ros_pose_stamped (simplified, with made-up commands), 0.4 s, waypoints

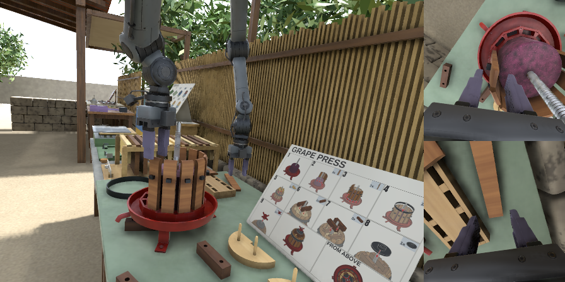R -55 -307 78, 0 0 -100, -100 -8 0, 53. L 276 54 239, 0 -1 -100, -64 -77 1, 40. Base. Camera 228 695 396, -15 -97 -18, -99 14 9
right_pose: {position: {x: -0.0550, y: -0.3071, z: 0.0784}, orientation: {x: -0.734, y: 0.680, z: 0.003, w: 0.000}}
right_gripper: {position: 0.0531}
left_pose: {position: {x: 0.2759, y: 0.0536, z: 0.2386}, orientation: {x: 0.940, y: -0.341, z: 0.000, w: 0.007}}
left_gripper: {position: 0.0398}
base: {forward: 0.0000, left: 0.0000, turn_left: 0.000}

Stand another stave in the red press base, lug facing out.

right_pose: {position: {x: -0.0566, y: -0.2983, z: 0.0281}, orientation: {x: -0.731, y: 0.683, z: -0.002, w: -0.001}}
left_pose: {position: {x: 0.2944, y: 0.0388, z: 0.3096}, orientation: {x: 0.928, y: -0.302, z: -0.052, w: 0.211}}
base: {forward: 0.0000, left: 0.0001, turn_left: 0.000}
